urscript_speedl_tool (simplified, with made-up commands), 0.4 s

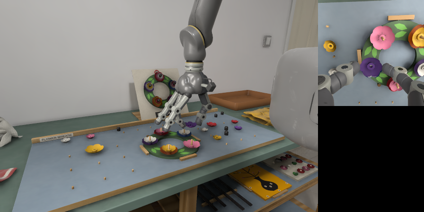R 114 228 630, -1 100 1, -93 0 -38, 41, tips 0 -33 175, 30 110 168, 0 31 177, -30 114 166. Base. Camera 327, 0 27 96, 100 0 0

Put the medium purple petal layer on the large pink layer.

speedl(in_tool([0.111, 0.053, 0.029, 0.00, 0.00, -0.03]), a=5)
rq_move(210)
set_thumb([0.000, 0.000, 0.000])
set_index([0.000, 0.000, 0.000])
set_middle([0.000, 0.000, 0.000])
set_ring([0.000, 0.000, 0.000])
set_base([0.000, 0.000, 0.000])
